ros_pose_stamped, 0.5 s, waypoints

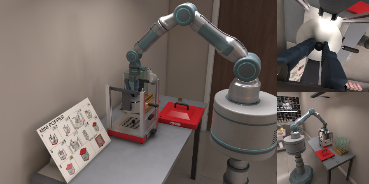R 622 176 262, 0 -1 -100, -97 -26 1, 22. Base. Camera -417 1404 959, 59 -71 -39, -77 -64 0
pose: {position: {x: 0.6220, y: 0.1761, z: 0.2621}, orientation: {x: 0.794, y: -0.608, z: 0.001, w: 0.004}}
gripper: {position: 0.0221}
base: {forward: 0.0000, left: 0.0000, turn_left: 0.000}

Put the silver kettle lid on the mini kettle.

pose: {position: {x: 0.6218, y: 0.1758, z: 0.2529}, orientation: {x: 0.794, y: -0.608, z: 0.001, w: 0.008}}
gripper: {position: 0.0343}
base: {forward: -0.0001, left: 0.0000, turn_left: 0.000}
